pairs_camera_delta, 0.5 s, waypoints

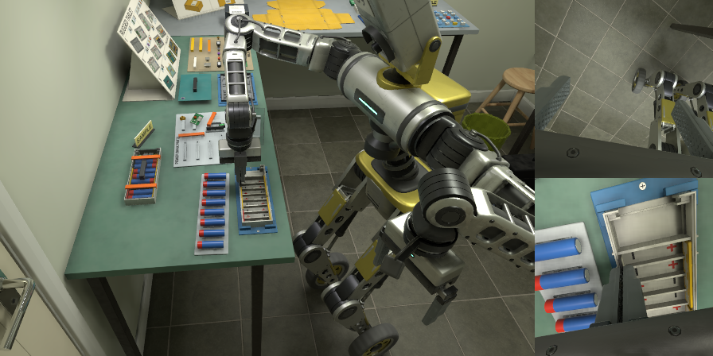R -77 -3 1119, -3 73 68, 99 -6 10, 2. L 224 178 644, -2 73 68, -46 -61 65, 110. Base. Camera 1623, 2 -73 -68

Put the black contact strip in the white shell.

R: position x=+0 y=+0 z=+1 grip=+12 | L: position x=+0 y=+0 z=+0 | base forward=+0 left=+0 turn_left=+0.0
